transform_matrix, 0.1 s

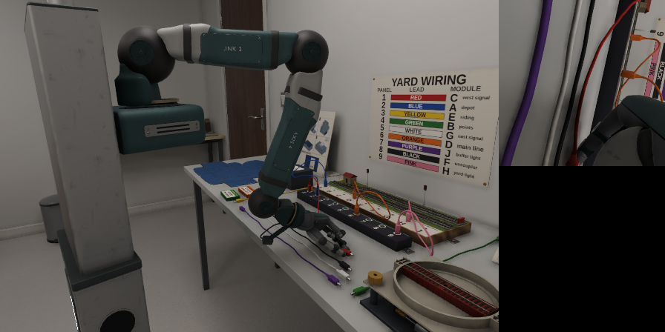R 421 -233 11, 24 -77 -59, 96 30 1, 2, tips 15 35 125, 15 60 126, 7 44 72. Base. Camera -174 -684 417, 56 79 -24, 81 -59 -4
matrix: -0.168 0.955 0.243 0.421 0.565 0.296 -0.771 -0.233 -0.808 0.008 -0.589 0.011; gripper: 0.002; thumb: 0.015 0.035 0.125; index: 0.015 0.060 0.126; middle: 0.007 0.044 0.072
base: 0.000 0.000 0.000

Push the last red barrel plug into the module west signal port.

matrix: -0.170 0.954 0.246 0.421 0.565 0.299 -0.769 -0.234 -0.808 0.008 -0.590 0.020; gripper: 0.001; thumb: 0.015 0.036 0.124; index: 0.016 0.058 0.125
